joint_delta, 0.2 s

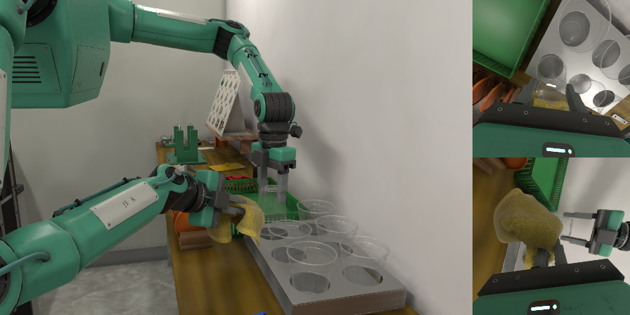R joints 5 36 -59 121 -24 -36 130, 439 -35 151, 75 54 -39, 18 40 90, 12. L joints 84 18 -115 96 80 -64 -70, 526 34 152, 0 0 -100, 48 -88 0, 59. Torso joints 818. Base. Camera 347 -817 452, 11 97 -23, 99 -11 0

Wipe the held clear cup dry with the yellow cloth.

R598546430531635440422496 L508503504507507493610497 T499 B500500500
